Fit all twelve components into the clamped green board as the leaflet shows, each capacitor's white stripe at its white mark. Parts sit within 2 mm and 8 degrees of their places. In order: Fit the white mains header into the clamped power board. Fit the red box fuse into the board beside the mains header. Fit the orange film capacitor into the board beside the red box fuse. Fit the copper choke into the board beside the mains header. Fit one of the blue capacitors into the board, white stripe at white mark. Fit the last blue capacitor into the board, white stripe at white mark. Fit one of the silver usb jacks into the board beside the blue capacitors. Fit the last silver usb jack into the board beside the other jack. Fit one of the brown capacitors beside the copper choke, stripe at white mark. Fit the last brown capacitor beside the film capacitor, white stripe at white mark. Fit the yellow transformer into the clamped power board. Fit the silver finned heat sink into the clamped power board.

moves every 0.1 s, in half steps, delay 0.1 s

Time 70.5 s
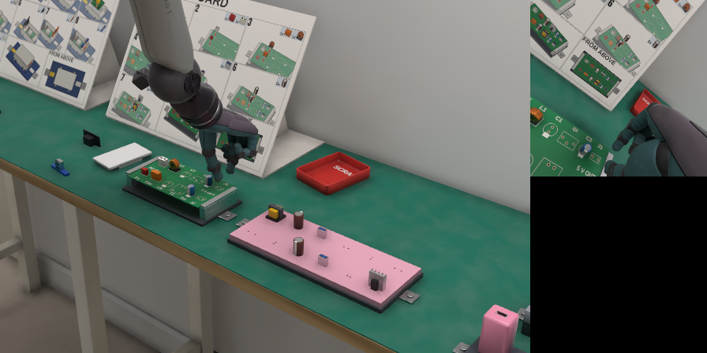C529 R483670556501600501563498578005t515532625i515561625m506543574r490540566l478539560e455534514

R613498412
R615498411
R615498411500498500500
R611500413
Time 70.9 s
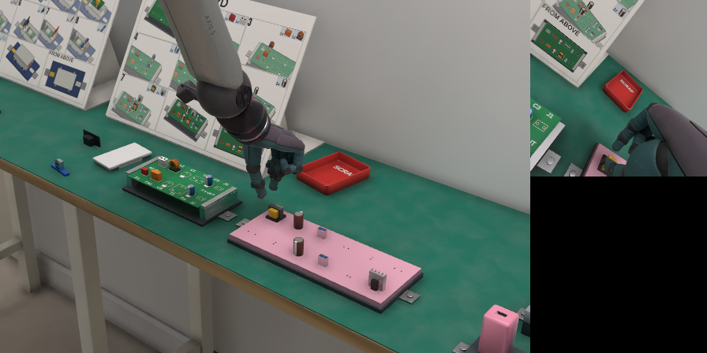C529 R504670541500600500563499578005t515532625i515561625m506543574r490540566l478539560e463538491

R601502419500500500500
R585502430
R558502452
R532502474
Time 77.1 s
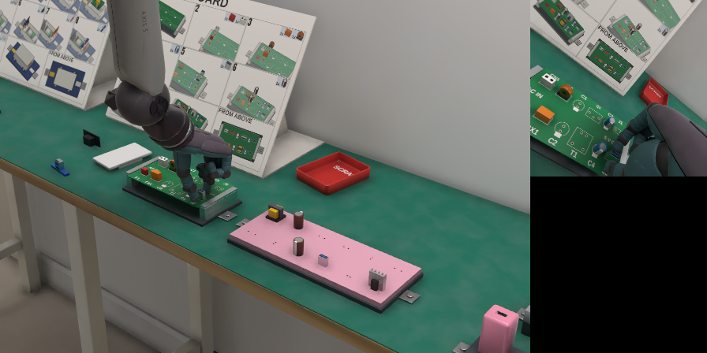C529 R474676549502600502565497576006t515532625i515561626m506544572r490540563l479539557e455537517

R498496496
R498486496r500500502
R498474496m500500501
R502466495l500500501
R512468488
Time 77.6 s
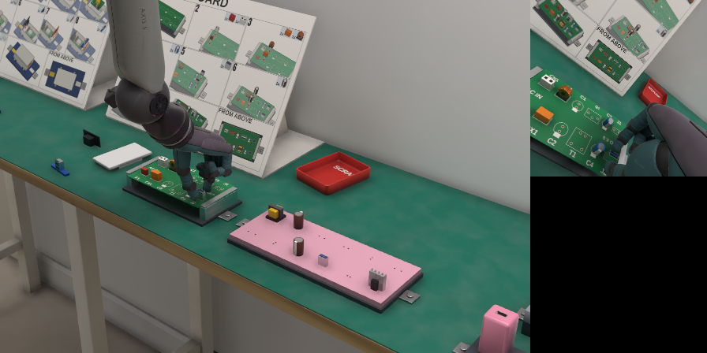C529 R474674549502600502566497576005t515532625i516561626m506544574r491540566l479539559e455536517

R532478472500498500500
R553488452
R577494431499498503500
R593496418
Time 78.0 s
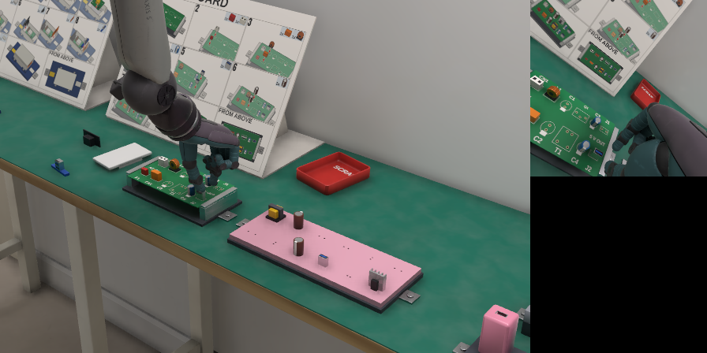C529 R477670547502600502565497576005t515532625i516561626m506544574r491540566l478539560e455532511

R601498410499498503500
R604498407
R604498407500496500500e526536340
R603498409500496500500
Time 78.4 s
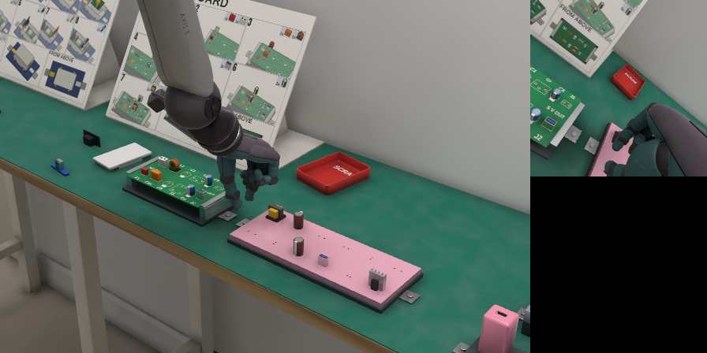C529 R494670532500600501564499577006t515532625i516561626m506544574r491540566l478539560e462534490

R590498419e506560328
R577498431499500498500e502532417
R564496441e502508495
R555498451499498498500e506496541
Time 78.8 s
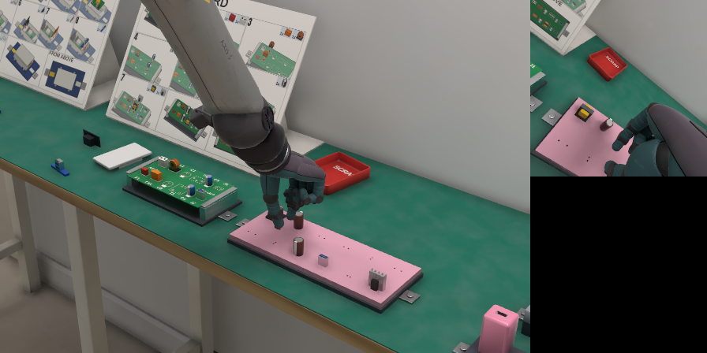C529 R510670518500600501563499577006t515532625i516561626m506544574r491540566l478539560e464542464

R552502454498498501500e509502546
R552506452
R537506465
R521504478
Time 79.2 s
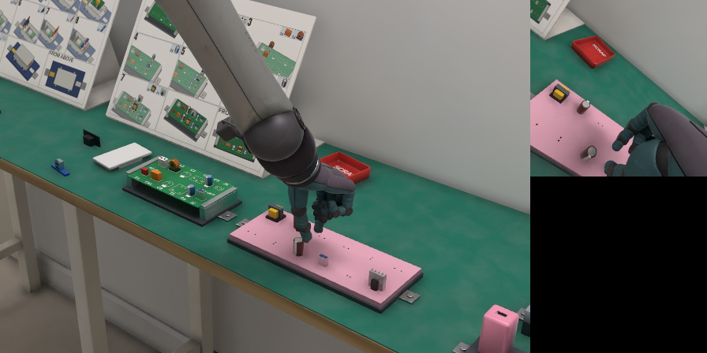C529 R519670510500600500563500578006t515532625i516561626m506544574r491540566l478539560e465542470

R507502491
hold
hold
hold
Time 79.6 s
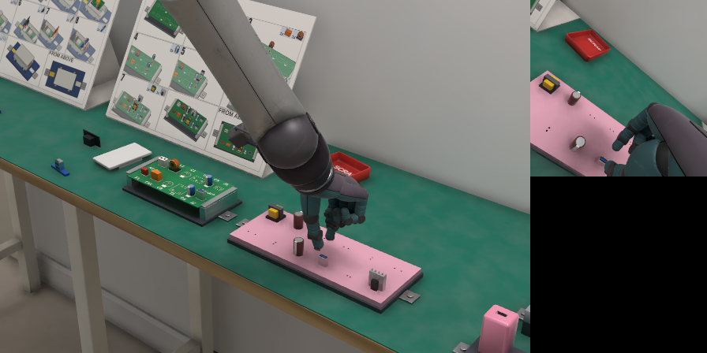C529 R522671508500600500563500578006t515532625i516561626m506544574r491540566l478539560e465543472

R497516499
R497530499
R499540498500502500500
R499538498
R499530498
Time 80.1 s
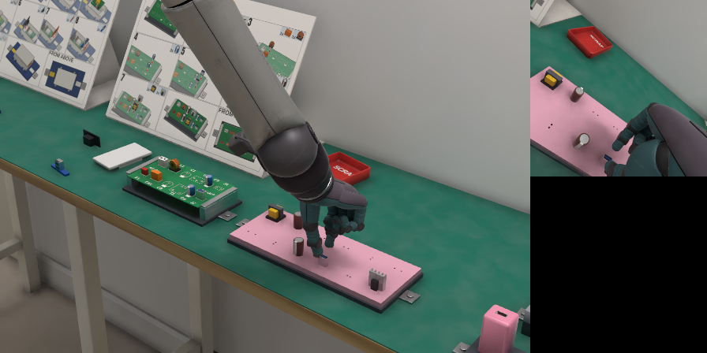C529 R522675508500600500563500578006t515532625i516561626m506544574r491540566l478539560e466546471

R497520499
hold
hold
hold
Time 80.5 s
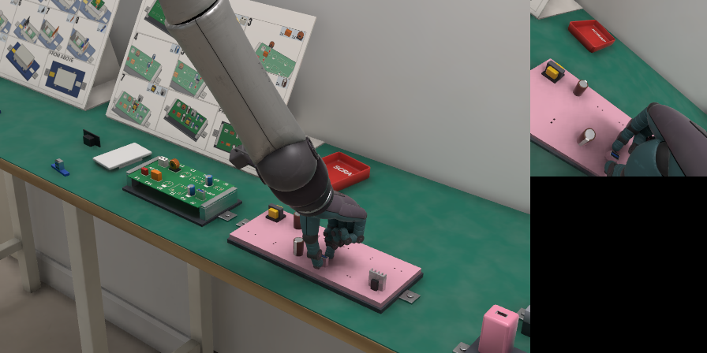C529 R522679508500600500563500577006t515532625i516561626m506544574r491540566l478539560e467550471

Rt500506500i501494500
hold
Rt500506500i501494500
Rt500505500i500493500
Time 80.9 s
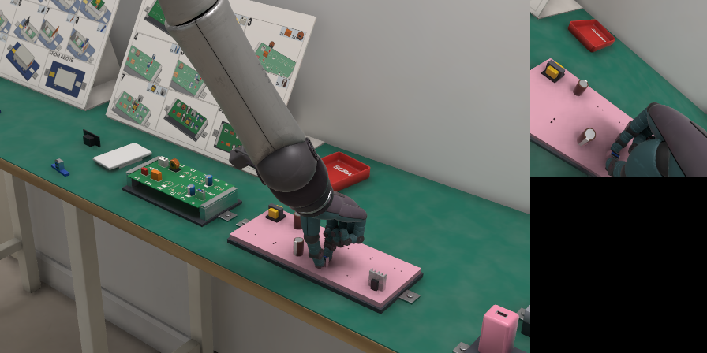C529 R522679508500600500563500577000t515536625i516558626m506544574r491540566l478539560e468550471

Rt500503499i500496499m500500499l501500499
Rm500500498r500500498l501500498
R497498499m500500497
R497486499r499500498l500500498
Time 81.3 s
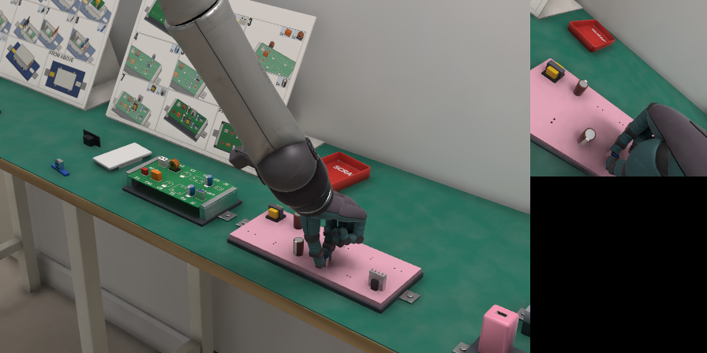C529 R522679508500600500563500577000t515537625i516556626m506544573r491540565l479539559e467550471

R496470502t501503499m500500498r499501498
R489452511
R478444524e483450501
R456456551e484462483
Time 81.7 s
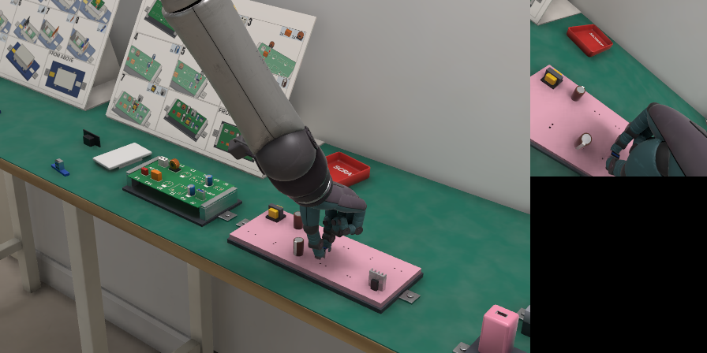C529 R522675508500600500563500577000t515537625i516556626m506544571r490541563l479539557e467547471

R439472571502502499500e487482458
R433488578e494494476
R435496573e499484533
R440498564
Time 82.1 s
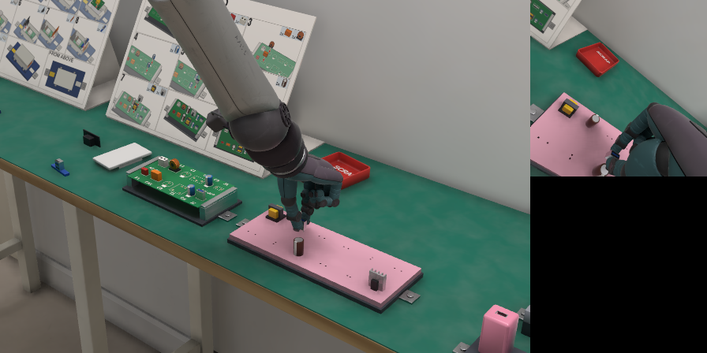C529 R513670519500600501564499577000t515537625i516556626m506544571r490541563l479539557e464542467

R438500569
R428498582500502500500
R417498597501504497500
R410498607
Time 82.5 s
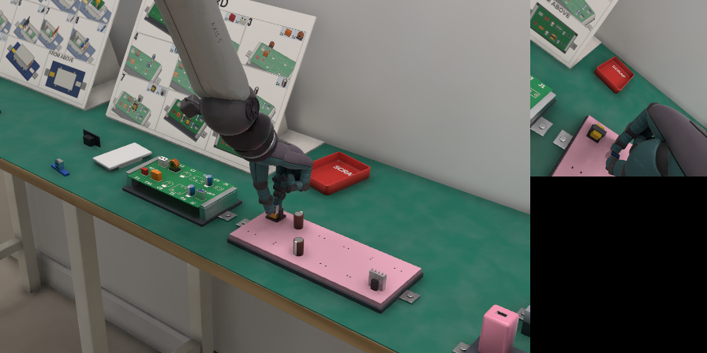C529 R502670532500600501564499577000t515537625i516556626m506544571r490541563l479539557e464537483

R408498608501504497500
R411500602
R420502590
R440508569499502498500
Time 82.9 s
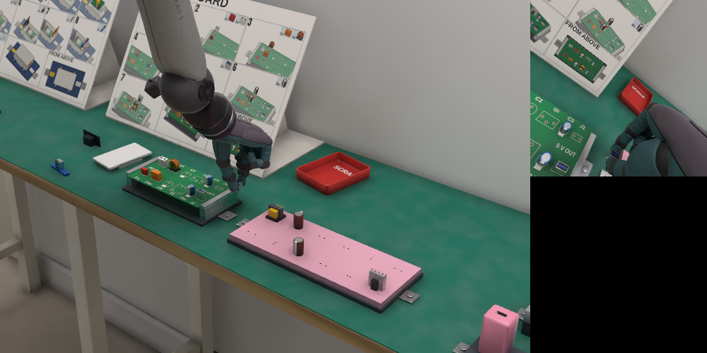C529 R488670550501600502565498576000t515537625i516556626m506544571r490541563l479539557e457534509

R458512546
R477514523
R489512509
R496508502502500499500
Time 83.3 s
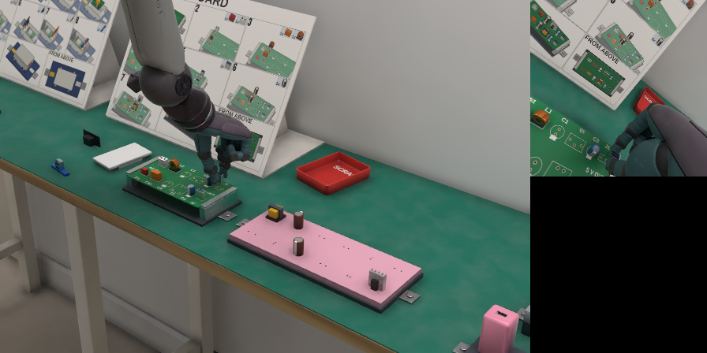C529 R481672558502600501566498575000t515537625i516556626m506544571r490541563l479539557e451535522

hold
hold
hold
R499500498
R498504496500498500500
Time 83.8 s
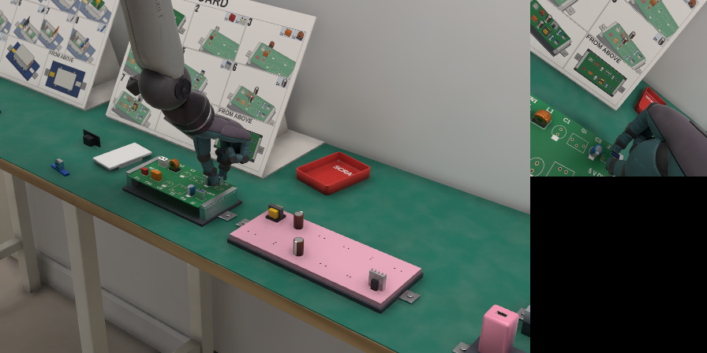C529 R481673558502600502566497575000t515537625i516556626m506544571r490541563l479539557e452536523

R498506496
R499508498
R497506499
hold
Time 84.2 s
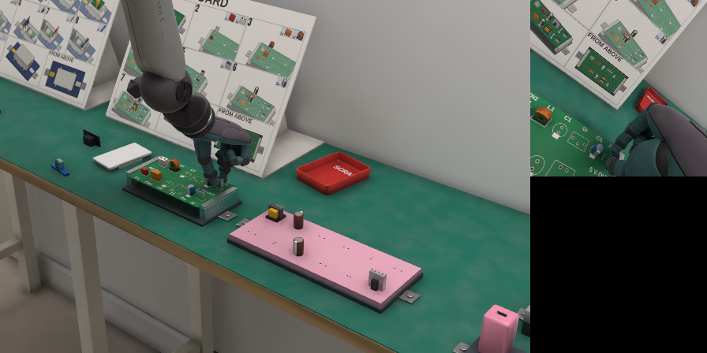C529 R481675558502600502565497576000t515537625i516556626m506544571r490541563l479539557e452537522

hold
hold
R498502496
R498504496t500502499
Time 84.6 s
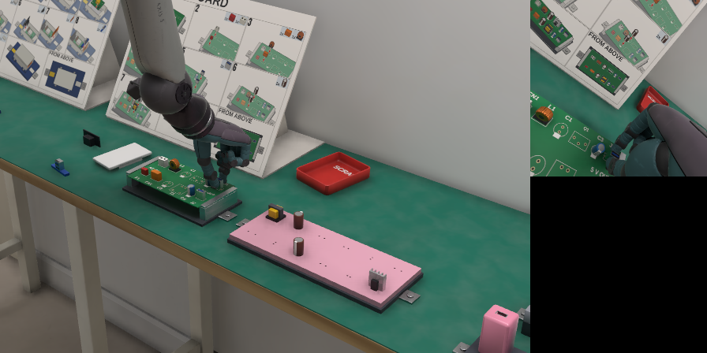C529 R481675558502600502565497576000t515537625i516556626m506544571r490541563l479539557e452538523

R499504498t500501500i500499500
Rt500499500i500501500
Rt500497500i500503500
Rt500495500i499505500
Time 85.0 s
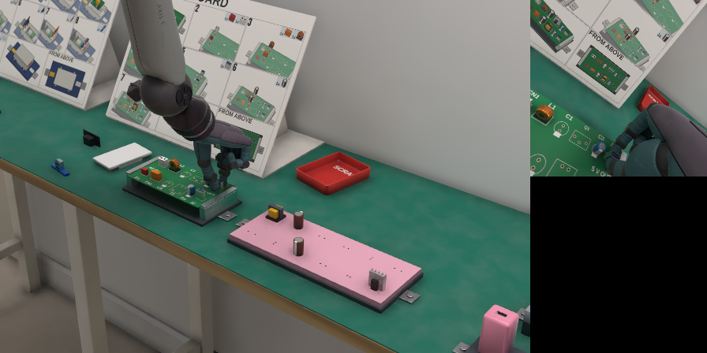C529 R481676558502600502565497576000t515536625i516556626m506544571r490541563l479539557e453538523

Ri499505500
Rt500498500m500500501r500500501l500500501
Rm500500502r500500502l500500502
R499496498t500501500
R499486498m500500502r500500502
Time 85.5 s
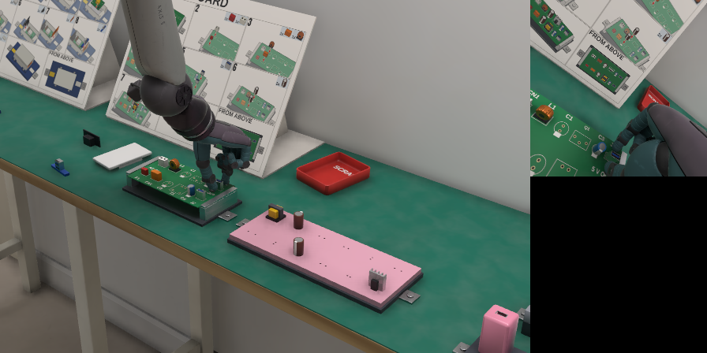C529 R481676558502600502565497576006t515532625i515561626m507544571r490541564l478539558e453538523

R498474496t500496500i500504500m500500502
R504466488r500499501
R514466477500498500500
R533476454
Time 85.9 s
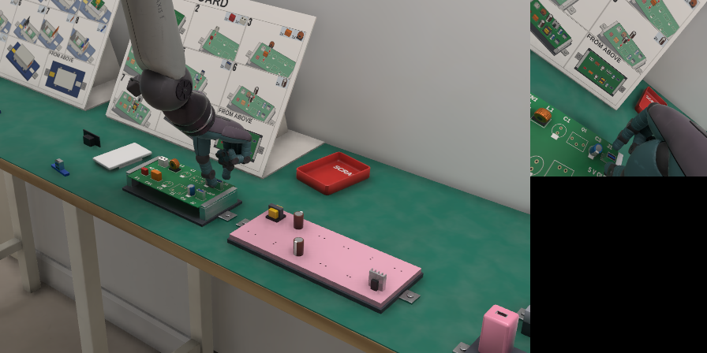C529 R481673557502600502565498576010t515529625i515564626m507544574r490541565l478539559e452536522

R551486431499498503500
R568494409
R578496396
R579498389500498500500e542514361
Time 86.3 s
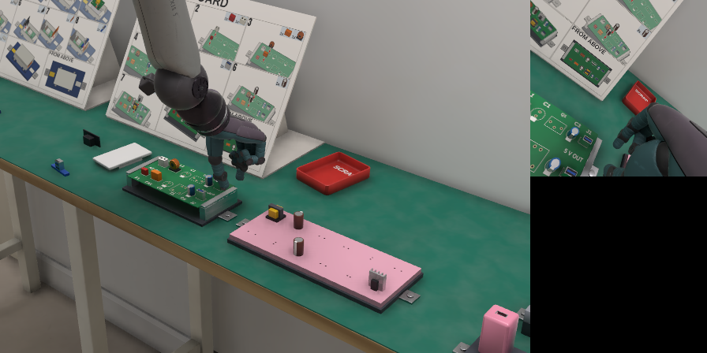C529 R489670548501600501564498576012t515528625i515565626m507544574r490540566l478539559e457533509

R581498388500496500500e536522348
R579500389
R578500391498498501500
R569502402e509540360
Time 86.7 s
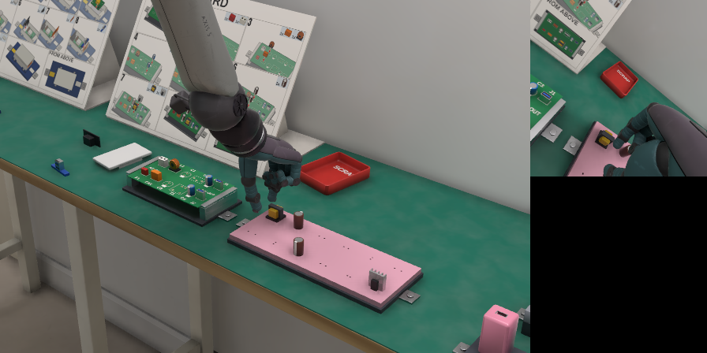C529 R502670530501600501563499577012t515528625i515565626m507544574r490540566l478539559e463536485

R557504420e504530416
R539506447500498500500e502518469
R519506473
hold
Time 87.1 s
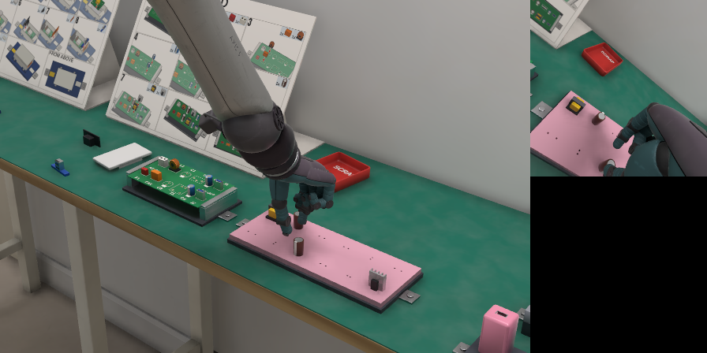C529 R513671516500600500563500578012t515528625i515565626m507544574r490540566l478539559e464541468

R500500496
hold
hold
hold
R497512499
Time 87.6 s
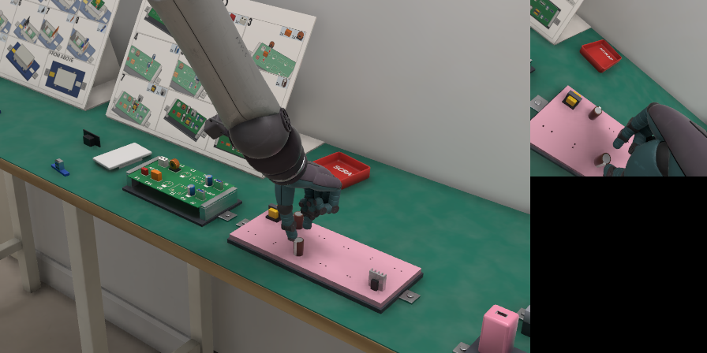C529 R514671515500600500562500578012t515528625i515565626m507544574r490540566l478539559e464542468

R496526500
R496534500
R498534501
R500524500
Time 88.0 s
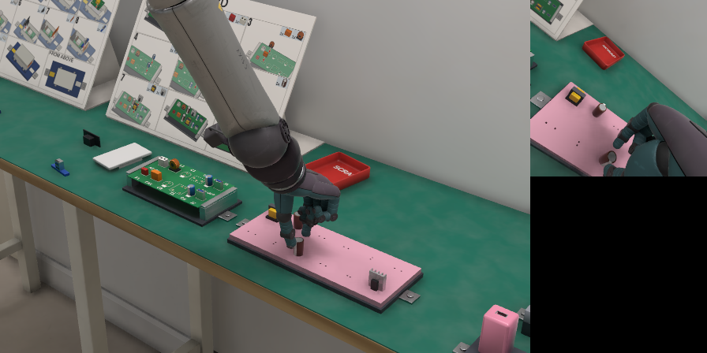C529 R513675515500600500562500578012t515528625i515565626m507544574r490540566l478539559e465545467

R497518499
hold
hold
hold
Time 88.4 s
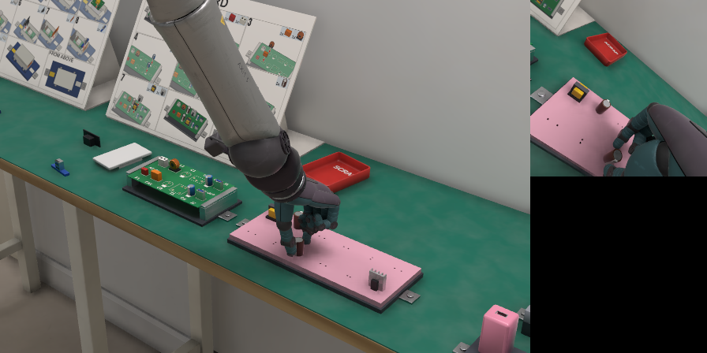C529 R513678515500600500562500578012t515528625i515565626m507544574r490540566l478539559e466548466

Rt500507500i500493500
hold
Ri501492500
Rt501502499i501496499
R497498499t501504499i501494498m500500499r500500499
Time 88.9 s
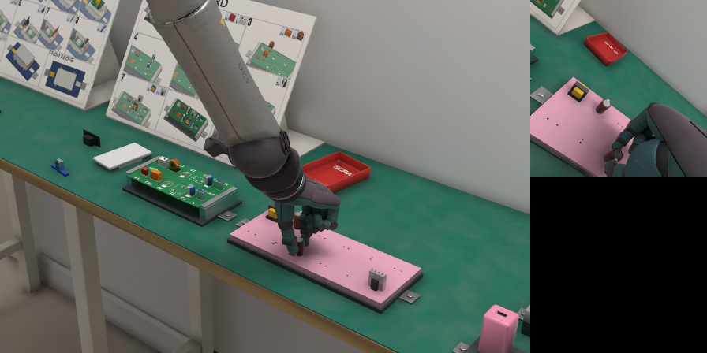C529 R513678515500600500562500578005t515532625i515561627m507544574r490540566l478539559e466549466

R497488499m500500498r500501498l501500499
R496474500t500504499i500496499m500500497l501500498
R492452506r500501498
R483440516
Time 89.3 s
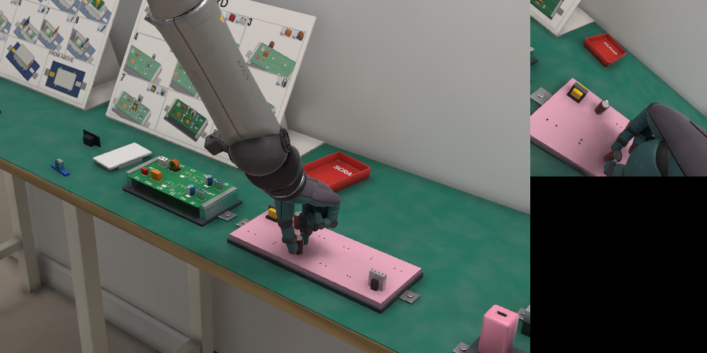C529 R514677515500600500562500578005t515532625i516559626m507544572r490541564l479539558e466547466

R466444538e482448520
R445460560e487452553
R427480580
R417492591
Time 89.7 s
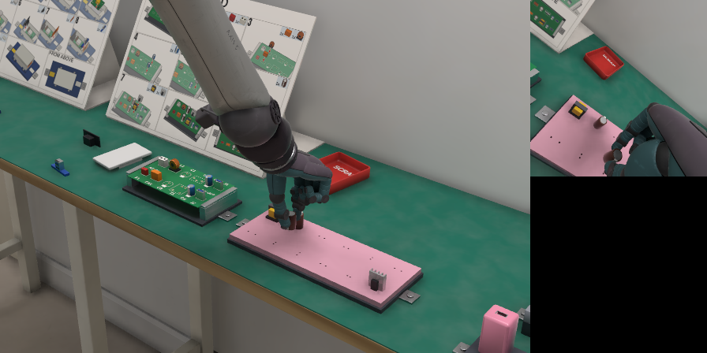C529 R509668520500600501562500578005t515532625i515559626m507544571r490541563l479539557e463539470

R413498597
R413498597
R413498599
R411498598
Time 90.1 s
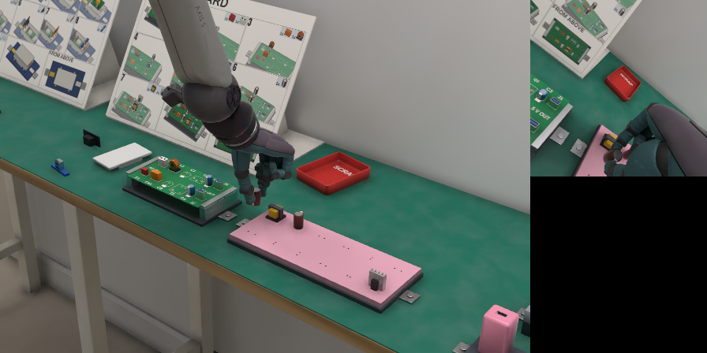C529 R496667536500600501562500578005t515532625i515559626m507544571r490541563l479539557e460532493

R411498598
R411498598
R411500598501500497500
R414504595
